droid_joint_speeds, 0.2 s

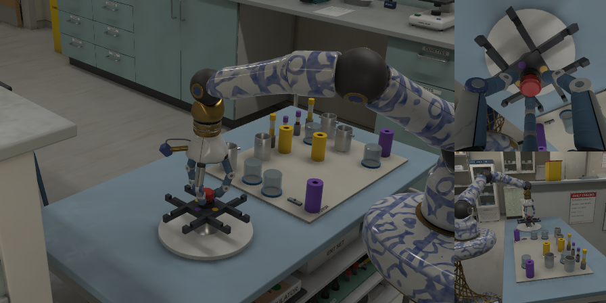R joints -70 55 -58 81 47 70 69, 493 324 109, 0 0 -100, 47 -89 1, 41, tips 0 -29 147, 25 14 147, -24 14 147. Torso joints 528. Base. Camera -310 1124 764, 61 -66 -44, -72 -69 3

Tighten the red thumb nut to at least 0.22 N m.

[0.16, -0.16, 0.33, -0.03, -0.28, -0.11, -1.89, 0.71, 0.000, 0.000, 0.000, 0.000, 0.000, 0.000, 0.000, 0.000, 0.000, -0.003, 0.000, 0.000, 0.00]
